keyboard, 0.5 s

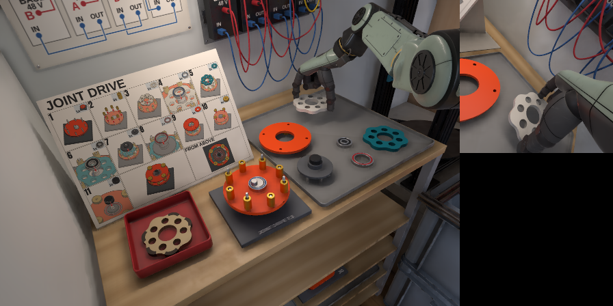R 201 440 782, -1 100 2, -71 -2 70, 68, tips 20 -4 149, 19 113 150, 8 54 76, -13 51 67. Base. Camera 504, -7 62 78, 99 11 0

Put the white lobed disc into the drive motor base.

> a47 r31 s83 q12 x15
